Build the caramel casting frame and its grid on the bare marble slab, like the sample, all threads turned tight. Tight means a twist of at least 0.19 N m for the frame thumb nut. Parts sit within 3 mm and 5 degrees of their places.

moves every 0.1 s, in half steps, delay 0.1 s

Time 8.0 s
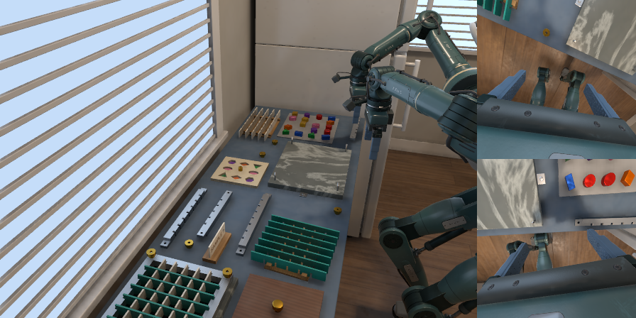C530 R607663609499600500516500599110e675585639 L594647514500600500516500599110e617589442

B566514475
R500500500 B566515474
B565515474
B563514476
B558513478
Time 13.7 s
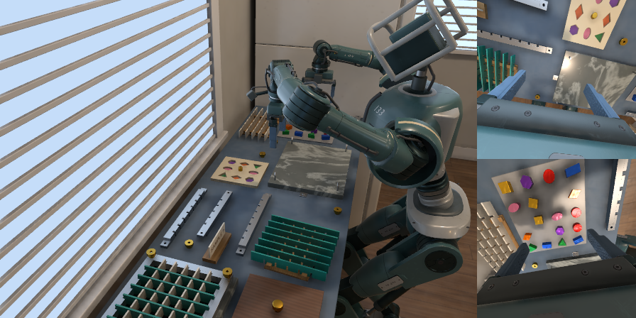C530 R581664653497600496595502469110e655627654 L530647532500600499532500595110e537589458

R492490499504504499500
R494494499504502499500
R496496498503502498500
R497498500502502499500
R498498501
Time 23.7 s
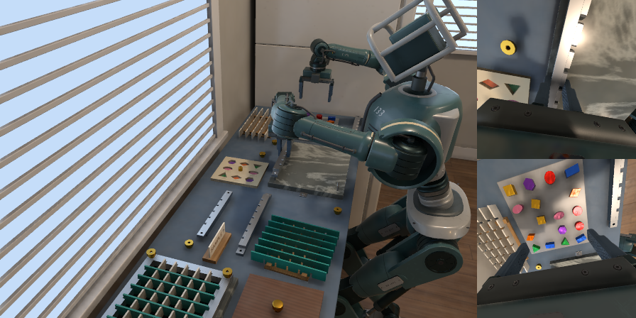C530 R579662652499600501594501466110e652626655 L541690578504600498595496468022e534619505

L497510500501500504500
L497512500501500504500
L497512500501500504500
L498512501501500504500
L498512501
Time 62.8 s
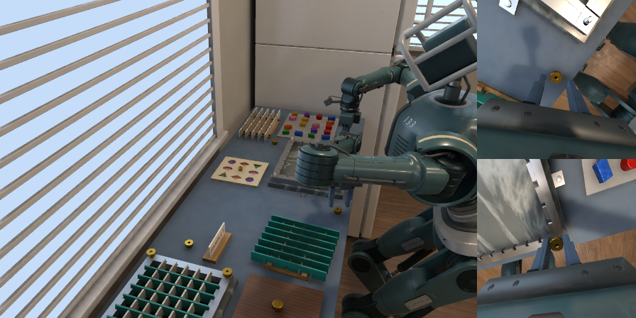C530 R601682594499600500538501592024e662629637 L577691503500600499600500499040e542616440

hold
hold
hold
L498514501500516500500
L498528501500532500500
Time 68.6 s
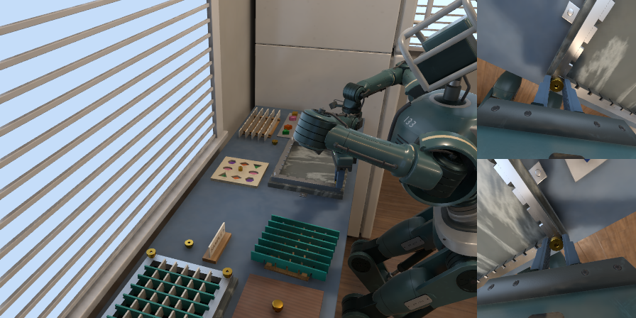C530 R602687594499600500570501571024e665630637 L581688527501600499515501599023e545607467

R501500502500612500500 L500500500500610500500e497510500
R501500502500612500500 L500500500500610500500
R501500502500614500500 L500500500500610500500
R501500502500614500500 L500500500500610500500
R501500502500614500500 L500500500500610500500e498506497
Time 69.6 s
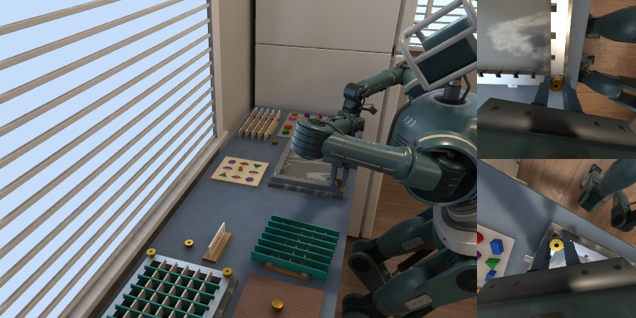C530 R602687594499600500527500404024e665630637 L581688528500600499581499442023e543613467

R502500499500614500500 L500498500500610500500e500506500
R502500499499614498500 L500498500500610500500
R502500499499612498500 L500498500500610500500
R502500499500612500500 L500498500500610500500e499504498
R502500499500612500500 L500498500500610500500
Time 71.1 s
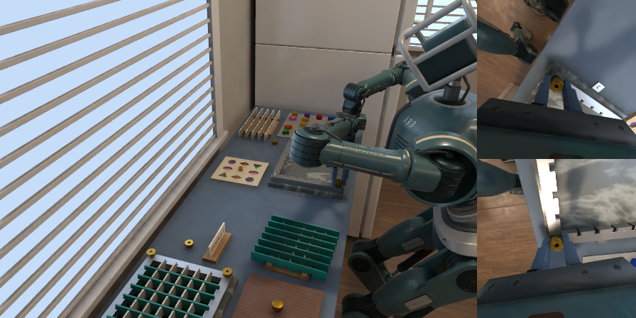C530 R602687594499600500402499522024e664630637 L581688527500600500400500491023e542618465

hold
hold
hold
R498500501500492500500 L500502500500492500500
R500498503500452500500 L500500500500452500500
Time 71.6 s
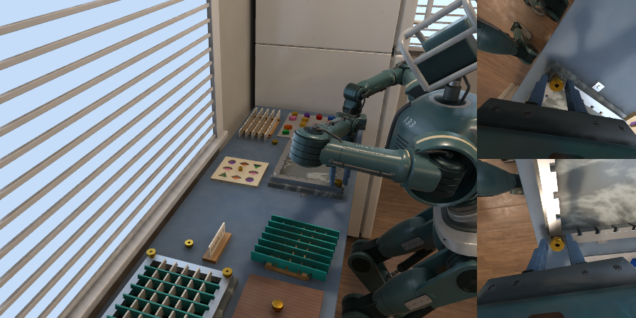C530 R603687594499600500402499522034e665630637 L581688527500600500400500490034e542617465

R501500502500408500500 L500500500500408500500e501494502
R500500500500386500500 L501500502500386500500
R500500500500382500500 L501500502500382500500
R500500500500382500500 L500500500500382500500e502492503
R500500500500382500500 L500500500500382500500
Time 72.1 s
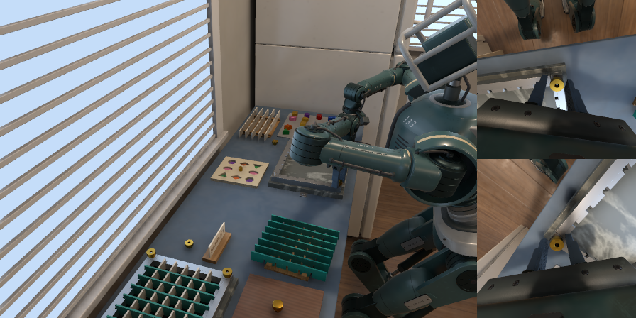C530 R603687594499600500422499438034e665630637 L581688528500600500445500417034e542617466

R500500500500382500500 L500500500500382500500e502490503
R500500500500382500500 L500500500500382500500
R500500500500382500500 L500500500500382500500e502486499
R500500500500382500500 L500500500500382500500
R500498500500382500500 L500500500500382500500
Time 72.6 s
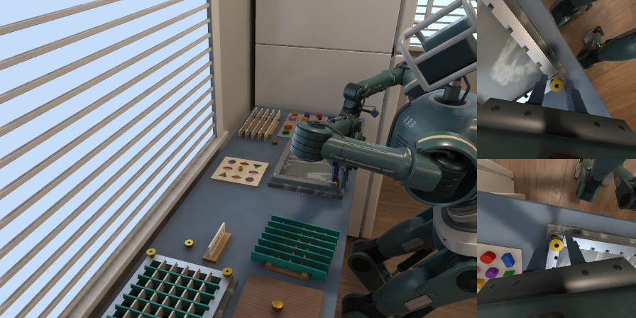C530 R603687594499600500519500402034e665630637 L581688528500600499548500413034e543614466

R500500500500382500500 L500500500500382500500
R500500500500382500500e498492501 L499500498500382500500e503488500
R500500500500382500500 L499500498500384500500
R500498500500382500500 L502500499500382500500
R500500500500382500500 L502500499500382500500e503486500
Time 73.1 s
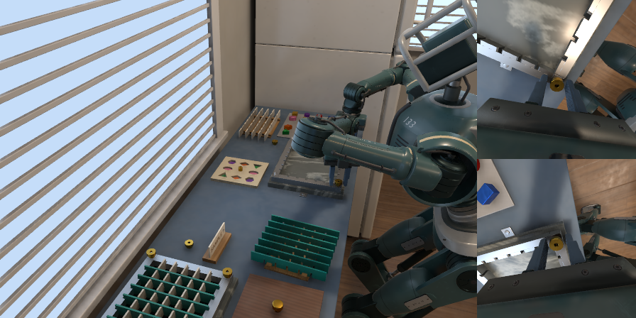C530 R603687594499600500596501471034e665629637 L581688527500600499600500502034e543612467

R500500500500382500500 L500500500500382500500
R500502500500382500500 L500500500500382500500
R500502500500382500500 L500500500500382500500e503486500
R498500501500382500500 L500500500500382500500
R500498500500382500500 L500500500500382500500
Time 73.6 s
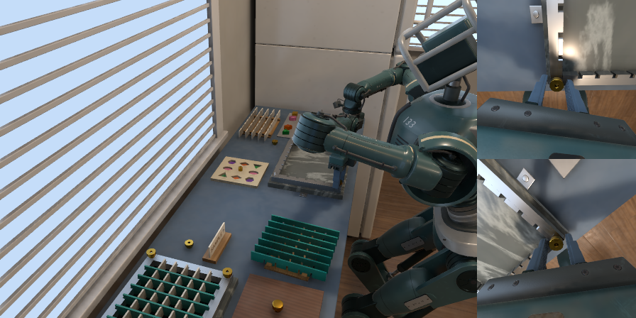C530 R603687594499600500570501572034e665630637 L581688527500600499544501590034e544608467

R500500500502382499500 L500500500502382499500e506484501
R500500500502382499500 L500498500500382500500
R500500500500390500500 L500498500500390500500
R500500500500430500500 L500500500500430500500
R500500500500474500477 L500500500500474500477
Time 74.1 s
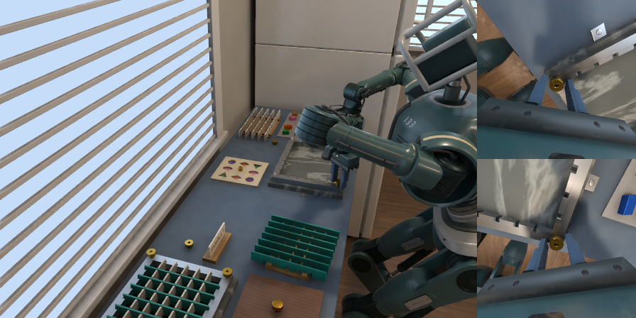C530 R602687594499600500475500597034e665630637 L581688527501600499446501584034e546605468

hold
hold
hold
R500500500500508500500 L500500500500508500500
R500500500500548500500 L500500500500548500500
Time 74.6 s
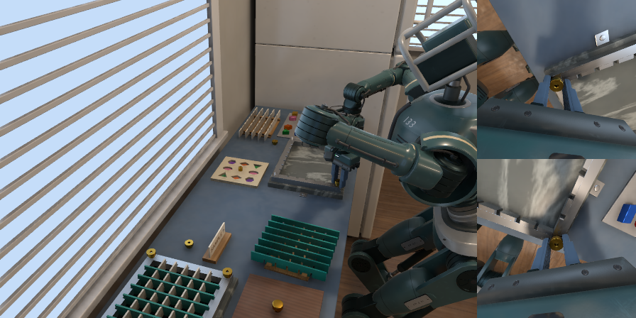C530 R602687594499600500471500596023e665630637 L581688527501600499442501582024e546604468

R500500500500592500500 L500500500500592500500e496508498
R500500500500614500500 L500500500500614500500
R501500502500618500500 L500500500500618500500
R501500502500618500500 L500500500500618500500e495514496
R501500502500618500500 L500500500500618500500
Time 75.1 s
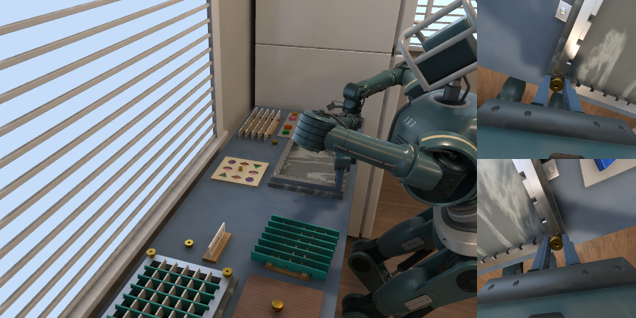C530 R602687594499600500555500583023e665630637 L581688527500600499527501596024e545607467

R501500502500618500500 L500500500500618500500
R501500502500620500500e502492499 L500500500500618500500e497508495
R501500502500620500500 L500500500500618500500
R501500502500618500500 L500500500500618500500
R501500502500618500500 L500500500500618500500e497512500
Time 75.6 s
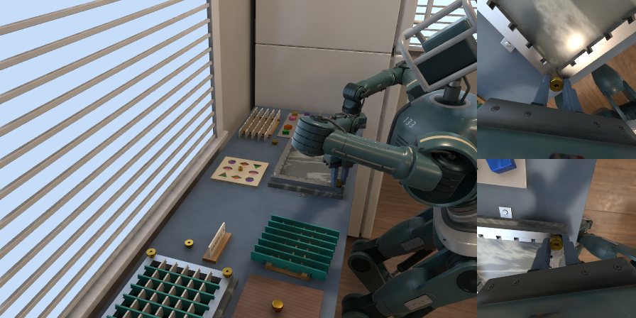C530 R602687594499600500599501489023e664630637 L581688528500600499598500521024e544611467

R501500502500618500500 L500500500500620500500
R503500500500618500500 L500500500500618500500
R503500500500618500500 L500500500500618500500e499506498
R503500500500618500500 L500500500500618500500
R503500500500618500500 L500500500500618500500
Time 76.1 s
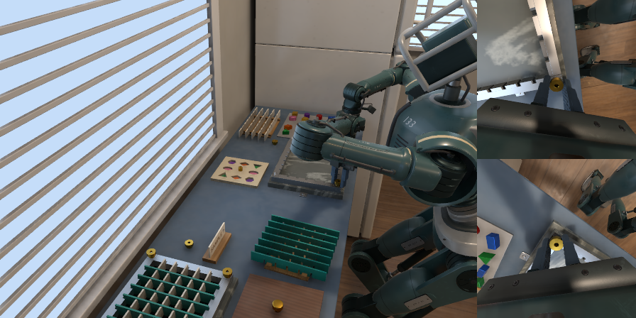C530 R602687594499600500537500407023e665630637 L581688528500600500563500423024e543614466

R503500500500620500500 L500500500500618500500e499506498
R503500500500618500500 L500500500500618500500
R502500499500618500500 L500500500500618500500
R502500499500618500500 L500500500500618500500
R502500499500618500500 L500500500500618500500e499504498
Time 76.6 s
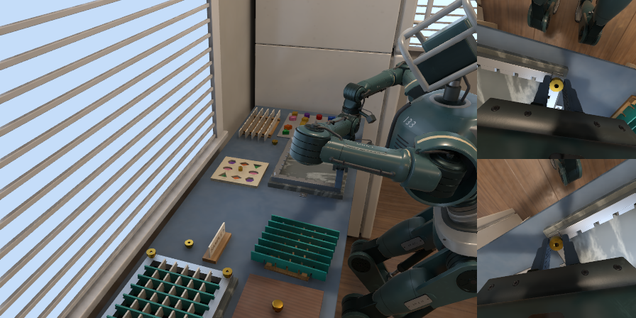C530 R602687594499600500434499425023e665630637 L581688527500600500461500408024e542616466

R502500499500618500500 L500500500500618500500
R502500499500618500500 L500500500500618500500
R502500499500610500500 L500500500500610500500e500502500
R502500499500568500500 L500500500500570500500
R500500500500526500500
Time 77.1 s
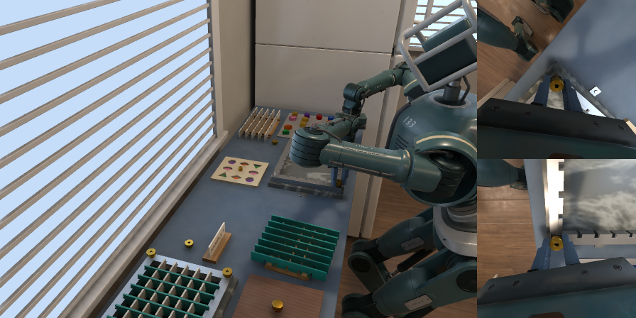C530 R602688594499600500402499517023e665631637 L581688527500600500401500486024e542617465

L501500502500504500500
hold
R500500500500500500511 L501500502500500500510
hold
hold
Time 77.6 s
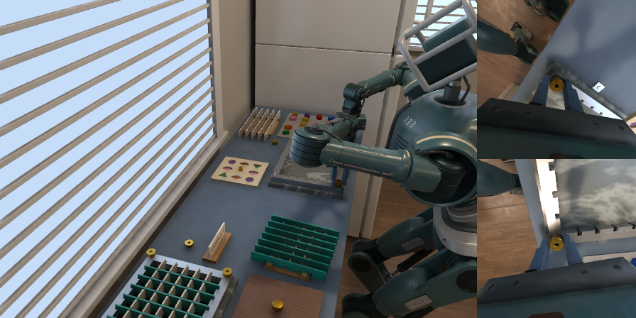C530 R602688594499600500403499522033e665631637 L581688528500600500400500491031e542617465

hold
R500500500500492500500 L499500498500492500500
R500500500500450500500e501492502 L500500500500452500500
R500500500500408500500 L500500500500408500500
R500500500500388500500 L500502500500386500500
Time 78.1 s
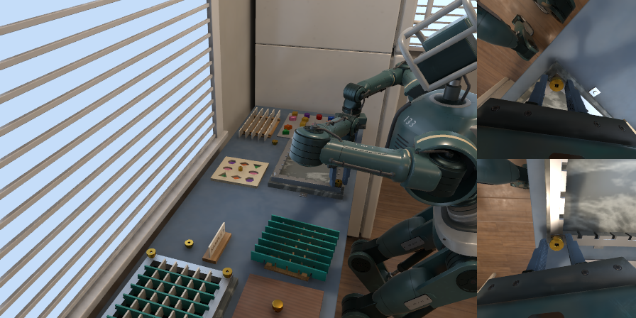C530 R602687594499600500400499498034e665630637 L581688528500600500405500467034e542617465

R502500499500382500500 L500502500500382500500
R500500500500382500500 L500500500500382500500e503490500
R501500502500382500500e500500500 L500498500500382500500
R501500502500382500500 L500498500498382501500
R500498500500382500500 L500500500500382500500
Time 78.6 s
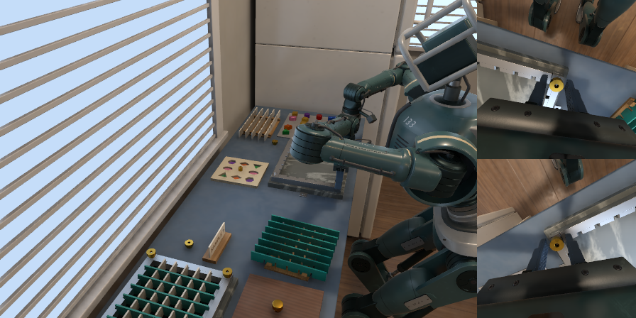C530 R603687594499600500455499411034e665630637 L581688528500600500485500401034e542615466

R500500500500382500500 L500502500500382500500
R500500500500382500500 L500500500500384500500e502492503
R500500500500382500500 L500500500500382500500
R500500500500382500500 L500500500500382500500e502486499
R500500500500382500500 L499500498500382500500
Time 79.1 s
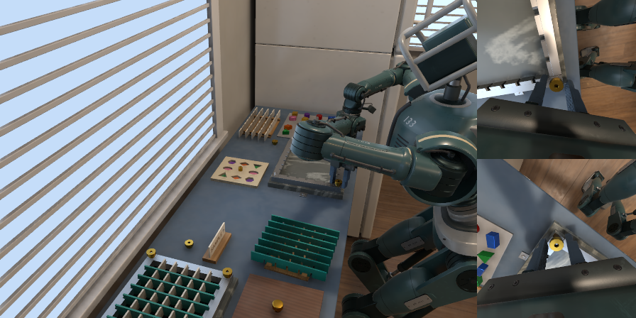C530 R603687594499600500558501419034e665630637 L581688528500600499581500441034e543614466

R500500500500382500500e498496501 L500498500500382500500
R500500500500382500500 L500500500499382498500
R500500500500382500500 L500500500500382500500
R500502500500382500500 L500500500500382500500e503484498
R500500500500382500500e496498501 L500500500500382500500
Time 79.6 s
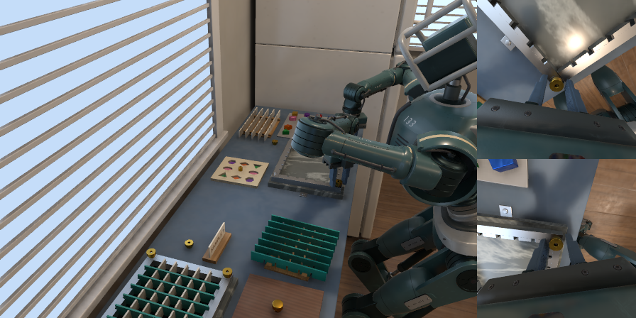C530 R603687594499600500599501514034e665630637 L581688527500600499590501544034e543611467

R500498500502382499500 L500500500500382500500
R500500500500382500500 L500500500500382500500
R500502500500382500500 L500500500500382500500
R500500500500382500500 L500500500500382500500e506484501
R500500500500382500500 L502500499500382500500
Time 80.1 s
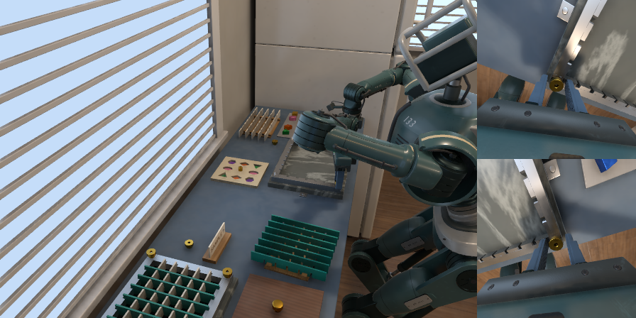C530 R603688594499600500533500594034e665630637 L581688527501600499502501600034e544608467

R500500500500390500500 L502500499500390500500
R500500500500430500500 L500500500500430500500
R500500500500474500477 L500500500500474500477
hold
hold
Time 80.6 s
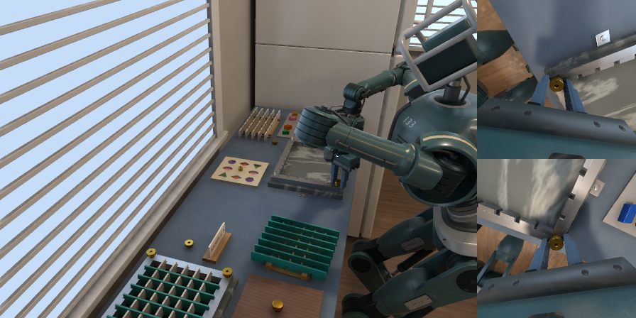C530 R603688594499600500470500595025e665630637 L581688527501600499442501581025e545605468

hold
R500500500502508499500 L500500500500508500500
R500500500502548499500e496492501 L500500500500548500500e500500500
R500500500500592500500 L500500500500594500500
R500500500500614500500 L500500500500614500500
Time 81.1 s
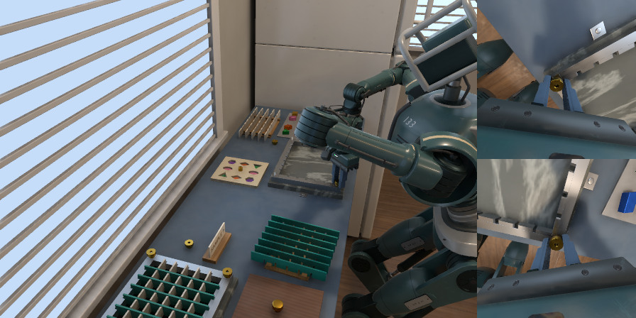C530 R603688594499600500494500600024e664630637 L581688527501600499463501593023e545605468

R500500500500618500500 L500500500500618500500
R501500502500618500500 L500500500500618500500e495512496
R501500502500618500500 L500500500500618500500
R501500502500618500500 L500500500500618500500
R501500502500618500500 L500500500500618500500e496512498
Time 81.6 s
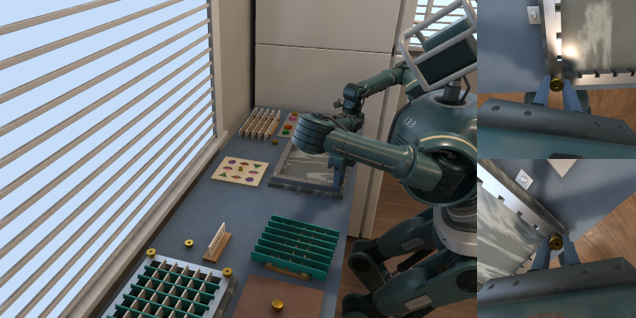C530 R602688594499600500585501552024e665630637 L581688527500600499565501576023e544609467

R501500502500620500500 L500500500500618500500
R501500502500618500500 L500500500500618500500e498508497
R501500502500618500500 L500500500500618500500
R501500502502618499500 L500500500500618500500
R501500502502618499500 L500500500500618500500e498504497
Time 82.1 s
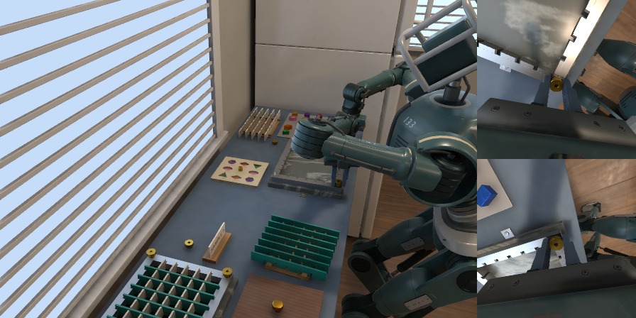C530 R602688594499600499586501448024e665630637 L581689528500600499597500477023e543612467

R503500500500618500500 L500500500500618500500
R503500500500618500500 L500500500500618500500
R503500500500618500500e500494503 L500500500500618500500
R503500500502618499500 L500500500500618500500
R503500500500618500500 L500500500500618500500e500504500
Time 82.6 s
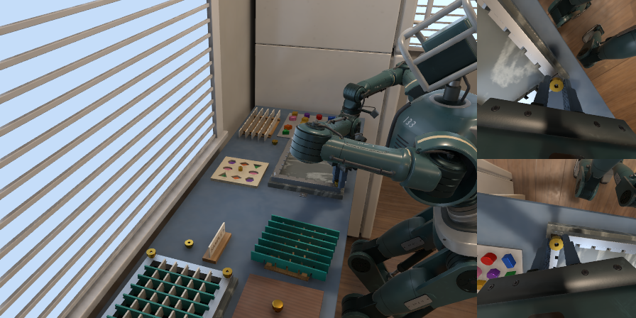C530 R602688594498600500494500400024e665630637 L581689528500600500525500403023e543615466

R503500500500620500500 L500500500500618500500
R503500500499618498500 L500500500500618500500
R502500499499618498500 L500500500500618500500e499502498
R502500499499618498500 L500500500500618500500
R502500499500618500500 L500500500500620500500
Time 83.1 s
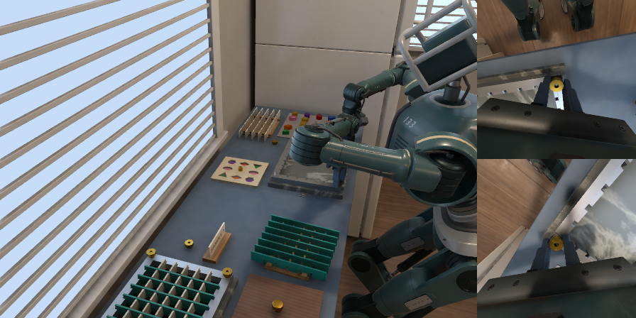C530 R602688594499600500408499460024e665630637 L581689527500600500426500433023e542616466

R502500499500610500500 L500500500500610500500
R502500499500570500500 L500500500500570500500
R502500499500526500500 L500500500500526500500
hold
hold
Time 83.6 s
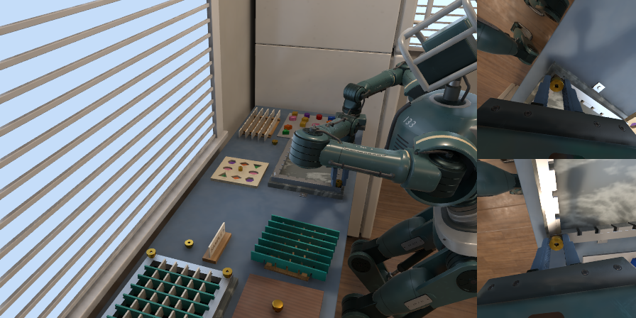C530 R602688594499600500403499523024e665630637 L581689527500600500400500491023e542618465

R502500499500498500510 L500500500500500500511
hold
R500500500
hold
hold
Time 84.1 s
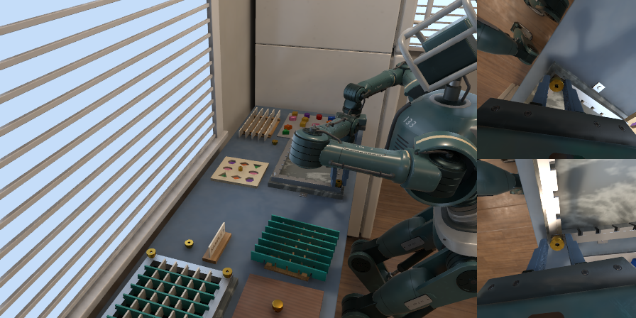C530 R603688594499600500402499522034e665630637 L581689527500600500400500491030e542618465

hold
R500500500500492500500 L500500500500492500500
R500500500500452500500 L500500500500452500500e502492503
R500500500500408500500 L500500500500410500500
R500500500500386500500 L501500502500388500500
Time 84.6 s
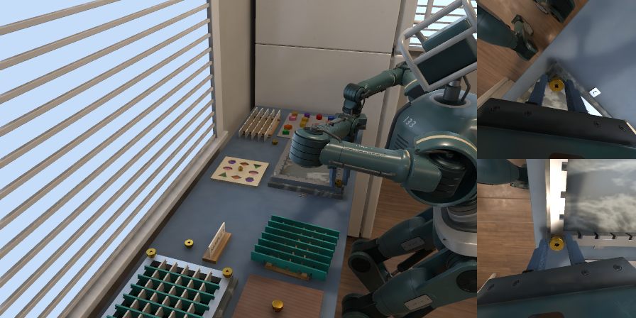C530 R603688594499600500400499498034e665630637 L581689527500600500405500468034e542618465

R500500500500384500500 L501500502500384500500e501490502
R500500500500382500500 L500500500500384500500
R500498500500382500500e498494501 L500500500500384500500
R500500500500382500500 L500500500500384500500
R500500500500382500500 L500500500500386500500
